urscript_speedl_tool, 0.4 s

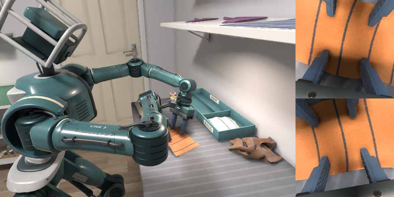R 39 479 706, 28 94 20, 53 2 -85, 53. L 102 482 751, -26 95 -17, -54 1 84, 53. Base. Camera 498, -3 39 92, 100 7 0

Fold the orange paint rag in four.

speedl(in_tool([-0.002, 0.000, 0.008, 0.00, 0.00, 0.00]), a=5) # right
rq_move(133) # right
speedl(in_tool([0.001, -0.001, -0.003, 0.00, 0.00, 0.00]), a=5) # left
rq_move(132) # left
set_base([0.000, 0.000, 0.000])
